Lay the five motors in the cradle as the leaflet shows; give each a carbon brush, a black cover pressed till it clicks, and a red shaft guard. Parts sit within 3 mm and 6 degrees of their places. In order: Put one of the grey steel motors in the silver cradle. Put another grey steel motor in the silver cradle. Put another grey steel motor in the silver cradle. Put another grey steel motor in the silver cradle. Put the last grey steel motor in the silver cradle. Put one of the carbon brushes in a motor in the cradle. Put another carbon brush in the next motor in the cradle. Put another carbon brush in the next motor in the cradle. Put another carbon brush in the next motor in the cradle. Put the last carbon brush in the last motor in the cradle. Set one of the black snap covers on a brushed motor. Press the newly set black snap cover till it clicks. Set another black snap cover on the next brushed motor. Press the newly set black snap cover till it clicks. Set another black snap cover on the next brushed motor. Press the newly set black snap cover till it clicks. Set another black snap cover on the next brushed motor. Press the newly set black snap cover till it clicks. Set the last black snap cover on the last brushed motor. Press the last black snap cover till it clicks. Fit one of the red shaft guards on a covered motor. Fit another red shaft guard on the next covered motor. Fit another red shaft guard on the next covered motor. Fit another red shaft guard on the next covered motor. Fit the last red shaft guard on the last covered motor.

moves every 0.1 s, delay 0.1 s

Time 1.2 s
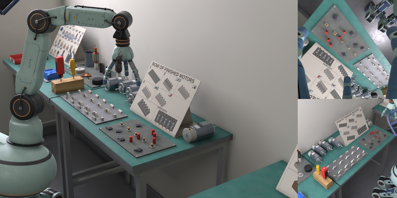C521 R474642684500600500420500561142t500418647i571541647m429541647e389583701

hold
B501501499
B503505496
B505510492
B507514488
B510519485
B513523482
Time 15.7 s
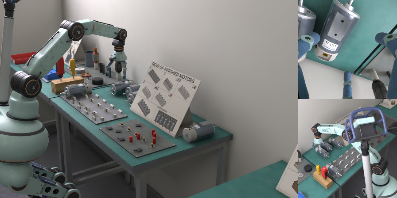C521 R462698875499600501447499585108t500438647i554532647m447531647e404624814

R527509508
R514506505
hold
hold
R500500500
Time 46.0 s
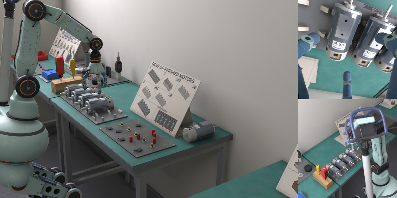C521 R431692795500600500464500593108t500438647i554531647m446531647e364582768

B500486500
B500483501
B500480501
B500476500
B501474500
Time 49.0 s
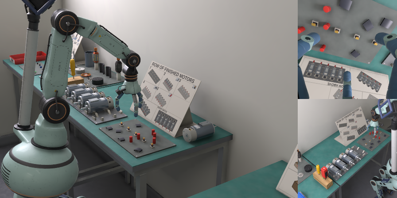C521 R481692721500600500463500593108t500438647i554531647m446531647e414582693

hold
hold
hold
hold
R507500496500508500500
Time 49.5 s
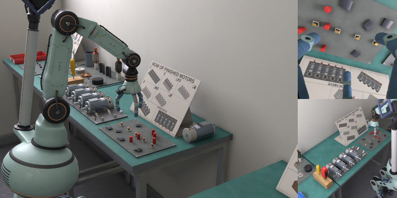C521 R481692721500600500463500593108t500438647i554531647m446531647e414582693

R514499493500517500500
R520499490501523500500
R524499488501528500500
R526499486500530500500
R526499486500531500500
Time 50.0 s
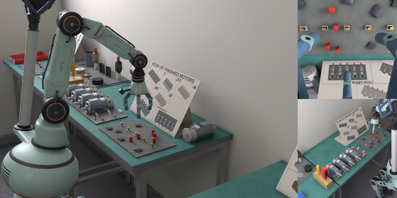C521 R492692715500600501507499600108t500438647i554531647m446531647e421583695

R526499486500531500500
R526498486500531499500
R526499487501530499500
R526499487501531499500
R526499486500531500500
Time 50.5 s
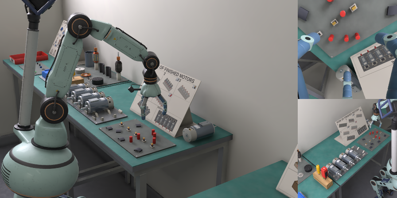C521 R507691708501600502562498579108t500438647i554531647m446531647e430586696

R526499487500531500500
R527499487500531499500
R527499487500531499500
R527499488500531499500
R527500488500531499500
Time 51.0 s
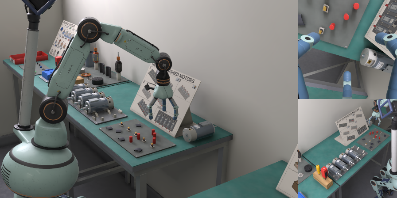C521 R521691701502600501595497531108t500438647i554531647m446531647e441591695

R527500488500530499500
R527500488500531499500
R527501490500531499500
R528501491499531499500
R528501492499531499500
